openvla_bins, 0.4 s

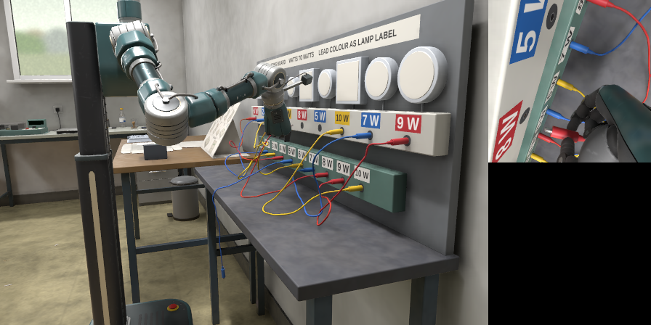R 126 -105 1146, 12 15 98, 18 97 -17, 2, tips 18 34 107, 18 56 109, 6 46 63, -10 44 56, -22 42 51. Base. Camera 1085, -3 -98 -18

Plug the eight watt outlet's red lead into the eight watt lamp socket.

135 128 129 131 134 136 0 128 128 128 128 128 128 128 128 128 128 128 128 128 128 128 128 128 128
